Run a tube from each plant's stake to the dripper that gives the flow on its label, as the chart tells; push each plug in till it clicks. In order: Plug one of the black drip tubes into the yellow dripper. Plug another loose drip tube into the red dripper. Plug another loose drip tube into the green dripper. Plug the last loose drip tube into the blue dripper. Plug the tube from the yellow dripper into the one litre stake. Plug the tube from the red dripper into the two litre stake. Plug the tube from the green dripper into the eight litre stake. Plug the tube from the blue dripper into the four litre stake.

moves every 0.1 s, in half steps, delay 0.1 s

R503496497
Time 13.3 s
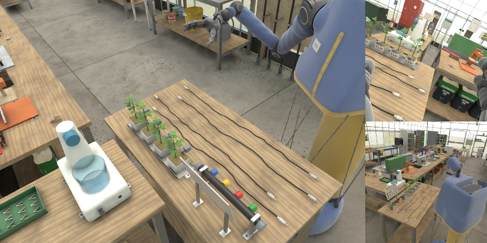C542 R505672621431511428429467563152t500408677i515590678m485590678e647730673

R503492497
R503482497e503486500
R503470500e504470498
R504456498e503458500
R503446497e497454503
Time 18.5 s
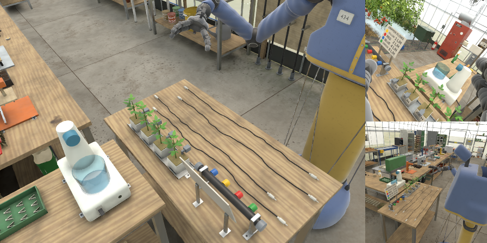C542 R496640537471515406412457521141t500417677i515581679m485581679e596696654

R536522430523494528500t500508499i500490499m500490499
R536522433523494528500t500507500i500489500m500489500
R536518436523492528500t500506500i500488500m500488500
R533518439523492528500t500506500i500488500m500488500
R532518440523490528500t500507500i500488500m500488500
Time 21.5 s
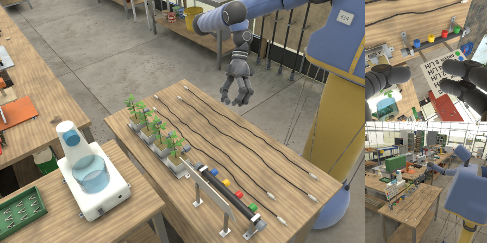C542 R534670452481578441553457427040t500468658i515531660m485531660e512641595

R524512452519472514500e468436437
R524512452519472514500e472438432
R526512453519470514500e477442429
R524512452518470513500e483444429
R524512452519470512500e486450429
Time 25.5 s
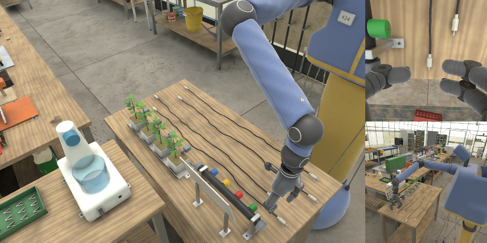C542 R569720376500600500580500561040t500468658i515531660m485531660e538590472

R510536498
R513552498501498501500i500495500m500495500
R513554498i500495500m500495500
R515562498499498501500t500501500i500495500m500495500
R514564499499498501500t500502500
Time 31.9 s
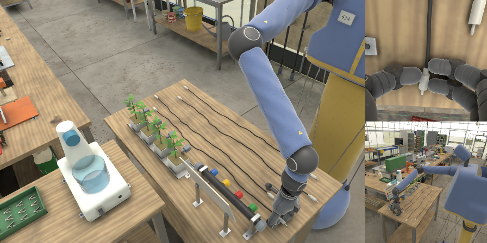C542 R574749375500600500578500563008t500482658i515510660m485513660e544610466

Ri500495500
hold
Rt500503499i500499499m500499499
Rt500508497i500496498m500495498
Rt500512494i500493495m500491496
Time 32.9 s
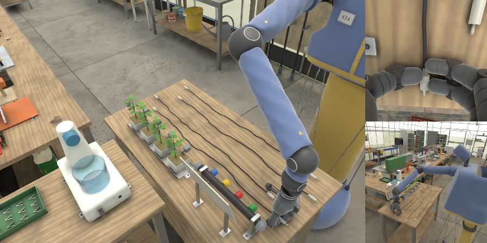C542 R574749375500600500578500563004t500484657i515508659m485513659e544610466

R500478500t500510495i500491496
R501462499t500508497i500493497m500493497
R503450500
R504442501i500492496
R503442500t500508496
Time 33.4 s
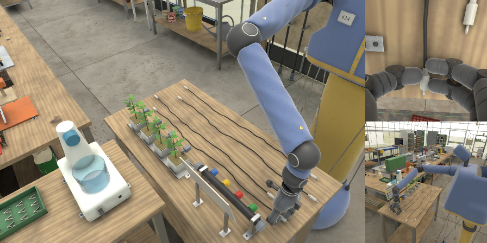C542 R574741375500600500578500563004t500484658i515508660m485513660e542604468

R503448500e499466499
R503464500
R503480500
hold
R501498499
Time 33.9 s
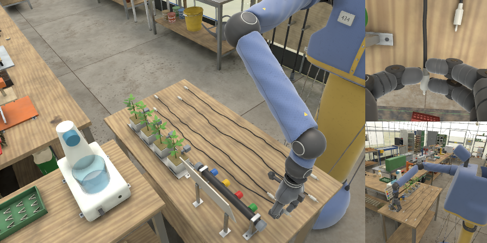C542 R574732375499600500578500563004t500484658i515508661m485513660e541598468

hold
hold
R497488513500506500500
R490480526500514500500
R482478535500524500500
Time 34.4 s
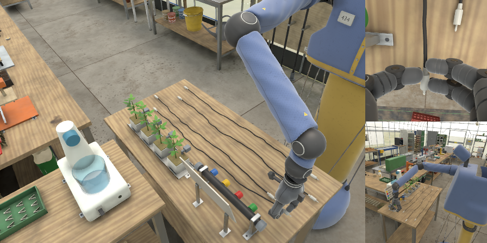C542 R573731376500600500580500560004t500484658i515508661m485513660e538597471

R484482539501532499500
R481486539501536499500
R482488538500536500500t500509495i500491495m500492496
R484492536500536500500t500510495m500491496
R485492535500536500500t500511494i500490494m500490495
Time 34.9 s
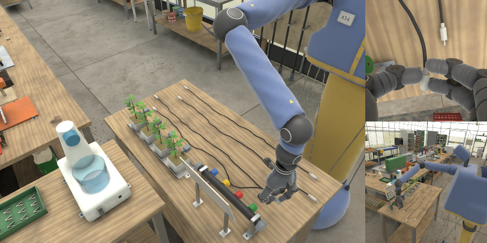C542 R568727386500600500594500534004t500484658i515508660m485513660e530598481

R486494533503536500500t500512494i500489494m500489495
R485494532503536500500t500510494i500490494m500491495e482510527
R486496533500536500500t500509495i500491495m500492496e479506530
R485496532500536500500
R486496531501536499500t500510495i500490495m500491496
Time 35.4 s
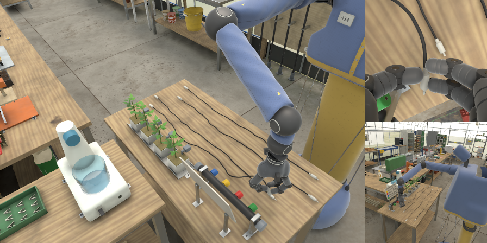C542 R563726395500600500600500501003t500485658i515508661m485513660e523600490

R488498532503536500500t500509495i500491495
R486496531501536501500t500508496m500492496
R486496531500536500500t500510495i500490495m500491495
R486498531500536500500t500511494i500489494m500490494
R485498532501536499500t500512493m500489494e485492526
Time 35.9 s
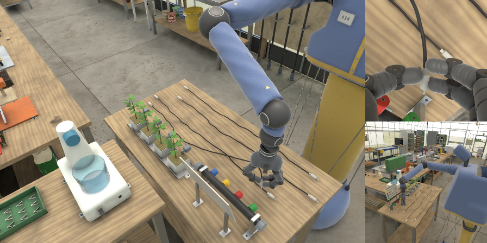C542 R558725403500600500595500468003t500485658i515508661m485513661e518603500

R483498531501536499500i500489493e487474523
R481496531501538501500e487484523
R478496531501536501500e485498532
R478502534500536500500
R468500530500536500500t500511494i500490494m500490495
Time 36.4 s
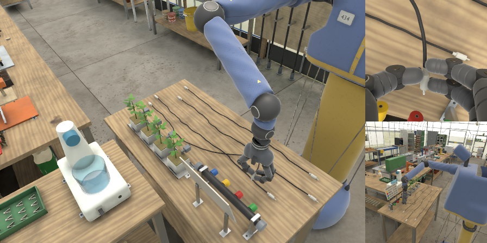C542 R553726412500600501579500438003t500485658i515508661m485513660e514600508

R465504528501536499500i500489494
R456506517501530501500t500512493m500489494
R451512504501520501500t500509496i500491495m500492496
R454514491500510500500
R466510484500504500500
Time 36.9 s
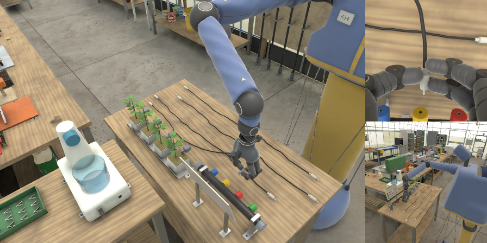C542 R542728416501600501561500421003t500485658i515508661m485513661e512603514

R482504487t500509495
hold
hold
hold
hold
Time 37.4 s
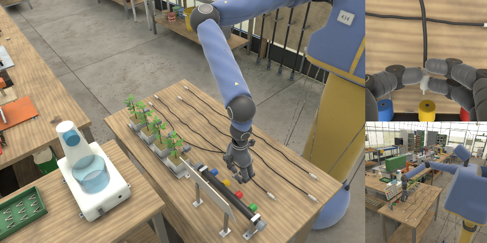C542 R537729414501600501559500420003t500485659i515508661m485513661e512605513

R500496494499500501500
R498496487
R499494486500498503500
R499494489
hold
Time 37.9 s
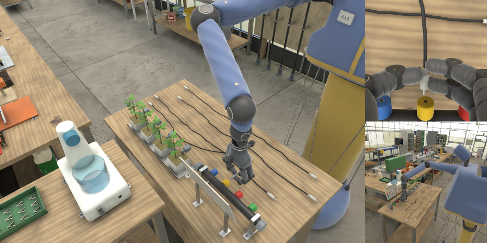C542 R536729412500600500560500420003t500485659i515508661m485513661e513604511

hold
R503498500
hold
hold
hold
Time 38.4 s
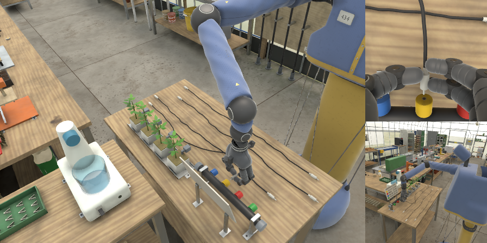C542 R536729411500600500560501420003t500485659i515508661m485513661e513604511

R501498496
R498498493499498499500
R495498493
R494498495500500500500e502496494
R497498495
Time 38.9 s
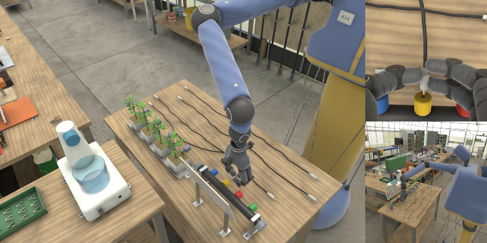C542 R535729410500600500561500421003t500485659i515508661m485513661e513604511

R497496495
R497496495
R498498496
R498498496t500510495
Rt500511494i500490494m500491495
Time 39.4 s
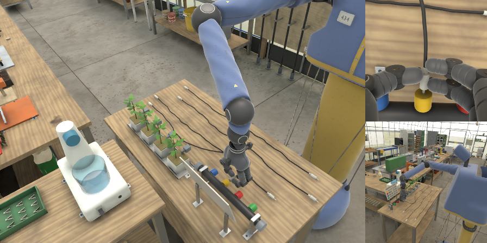C542 R534729409500600500561500420003t500485659i515508661m485512661e513603510

Rt500512493i500489493m500490494
Ri500488493m500489494
Rt500515492i500486492m500487493
Rt500521486i500481487m500482489
R497496497i500480487
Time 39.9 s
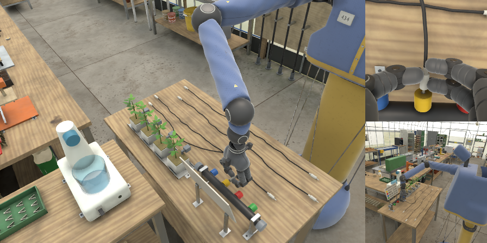C542 R534729409500600500561500421002t500486658i515508661m485512660e514603509

R493496493t500520487i500481488m500483490
R490496491m500482490
R487496488t500520486m500482489
R482494487
R479494484t500521486i500480487m500481489
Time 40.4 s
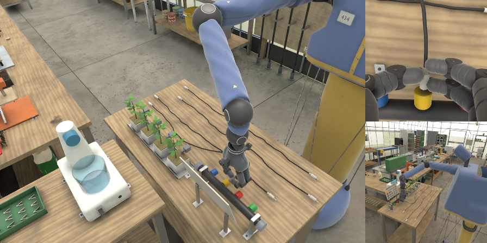C542 R533729409500600500561500421001t500486658i515508661m485512660e514604509

R478494483
hold
R487496488t500522484
R491498492
R498498496
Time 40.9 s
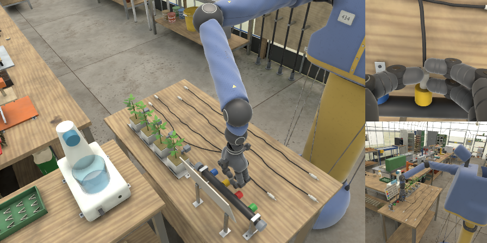C542 R532729408500600500561500421001t500485659i515507661m485511660e514604508

R503498500
R506500502
hold
hold
Rt500522485
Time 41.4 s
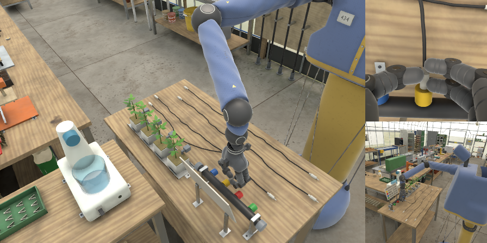C542 R532729408500600500561500421001t500485659i515507661m485511660e514604509

Rt500515489i500489491m500488492
Rt500502497i500504497m500501497
Rt500492501i500514499m500510500
Rt500490502i500515500m500511501
Rt500490501m500510501
Rt500496499i500505500m500504500
Rt500500499i500501500
